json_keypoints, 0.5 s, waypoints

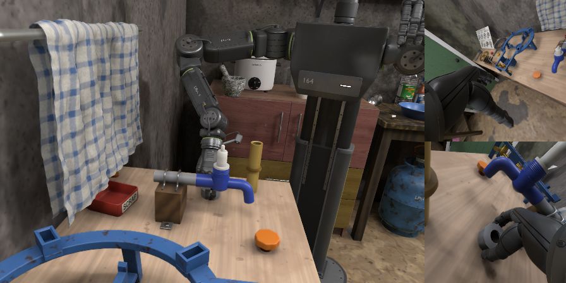R 490 -206 865, 0 0 -100, 91 40 0, 56, tips 12 4 104, 20 72 105, 5 73 105, -8 36 47, -18 35 43. L 411 167 1307, 0 0 -100, -100 0 0, 81, tips 13 10 103, 18 -89 104, 3 -89 105, -11 -90 102, -24 -88 86. Base. Camera 1178 146 1315, -82 -43 -36, -49 87 6
{"right": {"points": [490.4, -206.5, 985.2, 455.7, -221.7, 865.2, 524.8, -191.2, 865.1], "thumb": [12.2, 4.3, 104.5], "index": [20.4, 72.0, 105.5], "middle": [4.5, 72.9, 105.3], "ring": [-8.2, 35.6, 47.2], "little": [-18.0, 34.8, 42.8]}, "left": {"points": [411.5, 167.1, 1426.8, 361.0, 167.0, 1306.8, 461.6, 167.1, 1306.7], "thumb": [12.6, 10.3, 103.3], "index": [17.8, -89.0, 104.3], "middle": [3.3, -89.5, 105.3], "ring": [-10.6, -90.1, 102.1], "little": [-23.7, -87.8, 85.8]}, "base": [0.0, 0.0, 0.000]}

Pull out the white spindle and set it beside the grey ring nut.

{"right": {"points": [490.7, -206.5, 1095.4, 450.0, -224.3, 975.5, 531.1, -188.5, 975.4], "thumb": [12.2, -1.3, 104.5], "index": [20.4, 79.5, 105.5], "middle": [5.0, 79.6, 105.3], "ring": [-8.1, 34.1, 53.8], "little": [-18.1, 33.0, 47.7]}, "left": {"points": [411.3, 167.2, 1426.8, 360.9, 167.2, 1306.9, 461.5, 167.3, 1306.8]}, "base": [0.1, 0.0, 0.000]}
